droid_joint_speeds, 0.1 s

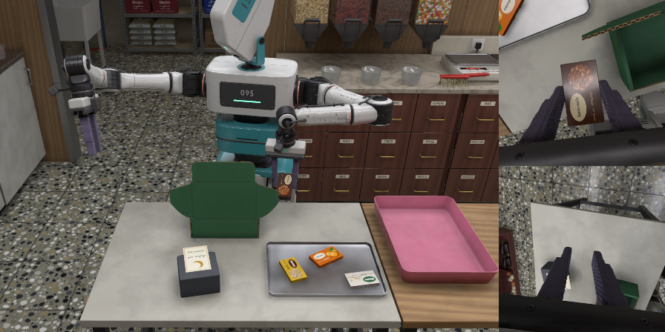R joints 105 58 -74 71 95 -103 -83, 545 -406 365, 24 18 -95, -96 -13 -27, 32. L joints 100 47 -95 125 100 -89 -103, 339 170 184, -7 2 -100, -2 -100 -2, 55. Torso joints 392. Base. Camera 1755 297 1072, -85 -15 -50, -18 98 1

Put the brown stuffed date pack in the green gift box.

[0.00, -0.01, 0.00, -0.01, 0.00, 0.00, 0.00, 0.75, 0.13, -0.88, 0.05, 0.03, -0.21, 0.04, 1.05, 0.59, 0.000, 0.000, 0.000, 0.00]
